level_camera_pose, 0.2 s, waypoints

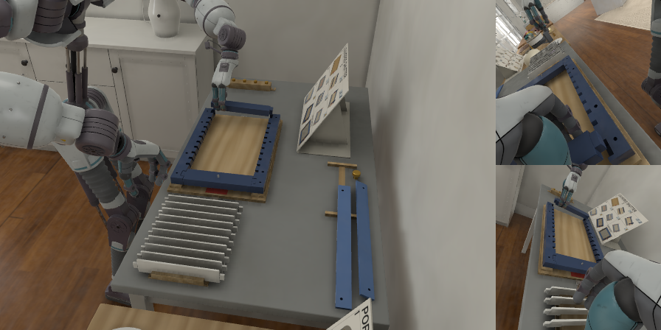R -269 745 932, -1 100 0, 61 1 79, 50, tips 22 23 153, 30 93 155, 6 93 154. L -99 849 1566, 0 100 1, 18 -1 98, 34, tips 21 -31 153, 29 -85 154, 6 -86 154. Base. Camera 1736, 0 59 81, 100 0 0
R433686483499600500561501579050t500500500i500500500m500500500 L475712642500600501518499598034t500500500i500500500m500500500 B500500500

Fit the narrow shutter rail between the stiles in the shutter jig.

R433686483500600499562501579049m500501500 L475715641504600499518501598019t504464487i500525492m500511496
